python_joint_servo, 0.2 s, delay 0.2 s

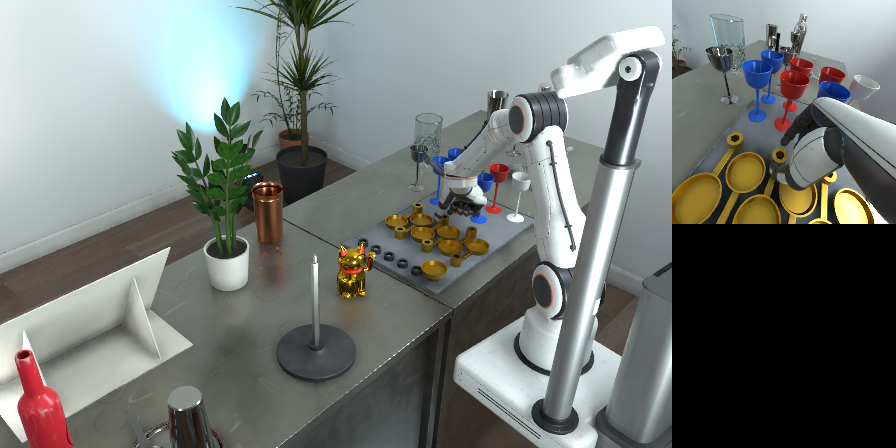R joints 21 29 110 -87 25 135, 672 -294 48, 39 7 -92, 13 -99 -1, 22, tips 21 36 177, 21 97 178, 9 62 105, -14 57 94, -31 56 85. Torso joints 585. Base. Camera -532 1072 1115, 67 -52 -53, -61 -79 0
arm.servo_j([0.366, 0.508, 1.915, -1.512, 0.441, 2.363])
arm.gripper.move(0.022)
arm.move_thumb(0.021, 0.036, 0.177)
arm.move_index(0.021, 0.097, 0.178)
arm.move_middle(0.009, 0.062, 0.105)
arm.move_ring(-0.014, 0.057, 0.094)
arm.move_little(-0.031, 0.056, 0.085)
torso.move(0.585)
base.move(0.000, 0.000, 0.000)

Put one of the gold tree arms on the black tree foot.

arm.servo_j([0.366, 0.518, 1.916, -1.541, 0.440, 2.395])
arm.gripper.move(0.011)
arm.move_thumb(0.021, 0.044, 0.177)
arm.move_index(0.022, 0.089, 0.178)
arm.move_little(-0.030, 0.056, 0.085)
